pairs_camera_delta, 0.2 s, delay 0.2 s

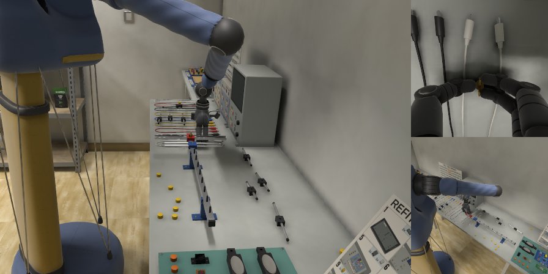R -27 33 1758, -7 93 36, 14 36 -92, 7, tips 0 -18 159, 15 12 160, -15 12 160. Base. Camera 676, 6 -93 -37

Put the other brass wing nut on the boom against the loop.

position x=+1 y=-11 z=-4 rotation rx=+0.2 ry=+0.1 rz=-0.3 grip=-7 thumb thumb_x=+0 thumb_y=+10 thumb_z=-5 index index_x=+0 index_y=-7 index_z=-4 middle middle_x=+0 middle_y=-8 middle_z=-4 | base forward=+0 left=+0 turn_left=+0.0
